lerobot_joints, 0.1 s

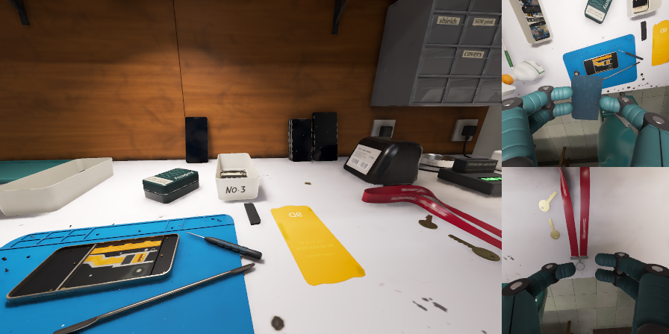R joints 65 109 -35 129 -78 82 -51, 381 -358 863, 0 -3 -100, 12 -99 3, 24, tips 0 -21 129, 12 20 131, -12 20 131. L joints 129 91 -59 125 -55 108 -24, 356 244 1044, 0 2 -100, -8 -100 -2, 32, tips 0 26 129, 12 -23 130, -12 -23 130. Torso joints 361. Base. Head 3 17. Camera 185 5 928, 95 5 -30, 5 -100 0
{"right_j1.pos": 65.2, "right_j2.pos": 108.8, "right_j3.pos": -34.6, "right_j4.pos": 129.0, "right_j5.pos": -77.5, "right_j6.pos": 81.7, "right_j7.pos": -51.2, "right_grip.pos": 19, "right_thumb_x.pos": 0.0, "right_thumb_y.pos": -21.0, "right_thumb_z.pos": 129.4, "right_index_x.pos": 11.5, "right_index_y.pos": 20.1, "right_index_z.pos": 131.2, "right_middle_x.pos": -11.5, "right_middle_y.pos": 20.1, "right_middle_z.pos": 131.1, "left_j1.pos": 128.5, "left_j2.pos": 90.9, "left_j3.pos": -58.8, "left_j4.pos": 125.0, "left_j5.pos": -54.7, "left_j6.pos": 107.6, "left_j7.pos": -23.6, "left_grip.pos": 26, "left_thumb_x.pos": 0.0, "left_thumb_y.pos": 26.2, "left_thumb_z.pos": 129.2, "left_index_x.pos": 11.5, "left_index_y.pos": -23.3, "left_index_z.pos": 130.1, "left_middle_x.pos": -11.5, "left_middle_y.pos": -23.3, "left_middle_z.pos": 130.0, "t1.pos": 361.3, "forward.pos": 0.0, "left.pos": 0.0, "turn_left.pos": 0.0, "pan.pos": 2.9, "tilt.pos": 17.2}

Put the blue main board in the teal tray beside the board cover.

{"right_j1.pos": 65.4, "right_j2.pos": 108.5, "right_j3.pos": -34.5, "right_j4.pos": 129.1, "right_j5.pos": -77.6, "right_j6.pos": 82.1, "right_j7.pos": -50.8, "right_grip.pos": 19, "right_thumb_x.pos": 0.0, "right_thumb_y.pos": -20.9, "right_thumb_z.pos": 129.3, "right_index_x.pos": 11.5, "right_index_y.pos": 20.2, "right_index_z.pos": 131.1, "right_middle_x.pos": -11.5, "right_middle_y.pos": 20.2, "right_middle_z.pos": 131.0, "left_j1.pos": 128.3, "left_j2.pos": 91.3, "left_j3.pos": -58.8, "left_j4.pos": 125.0, "left_j5.pos": -54.8, "left_j6.pos": 107.6, "left_j7.pos": -24.2, "left_grip.pos": 14, "left_thumb_x.pos": 0.0, "left_thumb_y.pos": 23.0, "left_thumb_z.pos": 128.1, "left_index_x.pos": 11.5, "left_index_y.pos": -20.7, "left_index_z.pos": 129.3, "left_middle_x.pos": -11.5, "left_middle_y.pos": -20.7, "left_middle_z.pos": 129.2, "t1.pos": 361.3, "forward.pos": -0.1, "left.pos": 3.1, "turn_left.pos": 0.0, "pan.pos": 3.0, "tilt.pos": 17.2}
